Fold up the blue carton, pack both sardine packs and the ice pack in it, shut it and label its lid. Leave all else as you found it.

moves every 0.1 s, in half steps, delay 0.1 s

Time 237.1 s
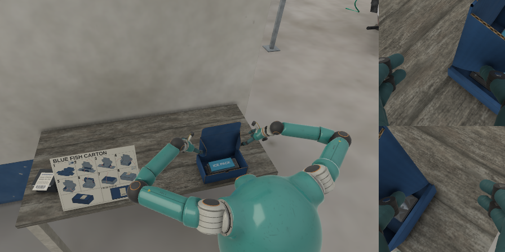C544 R589771501453579540564500576098t500441645i512557647m488557647e685720452 L508770484541571557573511433100t500560645i512443646m488443647e447731385

L516492514523548505500t500501500
L516490512525548507500
R498498500500498500500 L519490510525548509500t500499500
L519490508525546509500
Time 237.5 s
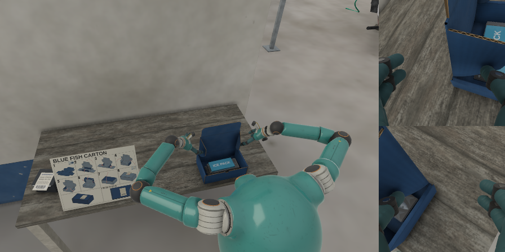C544 R589771501453579540564500577099t500441646i512557647m488557647e685720452 L512767486559564550544527414101t500561645i512443646m488443647e450735389

Rt500498499 L519490504527546509500
L520490502527546509500t500499500
R500500500 L520490500529546507500t500499500
L520488498531544504500t500499500
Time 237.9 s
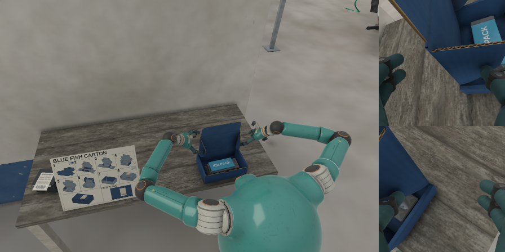C544 R588771501453579539564500577099t500441645i512557647m488557647e685720452 L517765487572558539510546412100t500560645i512443646m488443647e455739393

Rt500498500 L517490492533542504500t500498500
L517488488537540504500
Rt500499500 L514488486540536501500
L512490482540532501500e501516494
